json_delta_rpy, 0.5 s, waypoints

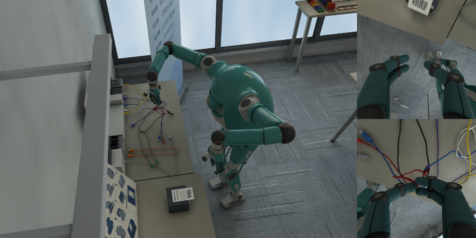R 430 -303 903, -4 -2 -100, 25 -97 1, 0, tips 0 -8 130, 12 5 131, -12 5 131. L 361 404 986, 1 -5 -100, 1 -100 5, 30, tips 0 24 145, 12 -23 146, -12 -23 146. Base. Camera 884 1300 2312, -26 -68 -69, -92 39 -5

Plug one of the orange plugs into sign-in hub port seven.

{"right": {"position": {"x": 10.7, "y": 0.4, "z": -10.4}, "rotation": {"roll": 0.7, "pitch": 0.1, "yaw": 34.8}, "thumb": {"thumb_x": 0.0, "thumb_y": 3.2, "thumb_z": -2.1}, "index": {"index_x": 0.0, "index_y": -2.6, "index_z": -0.9}, "middle": {"middle_x": 0.0, "middle_y": -3.7, "middle_z": -2.0}}, "left": {"thumb": {"thumb_x": 0.0, "thumb_y": -0.2, "thumb_z": 0.0}, "index": {"index_x": 0.0, "index_y": -0.1, "index_z": -0.1}, "middle": {"middle_x": 0.0, "middle_y": -0.7, "middle_z": -0.1}}, "base": {"forward": 0.2, "left": -0.2, "turn_left": 0.0}}
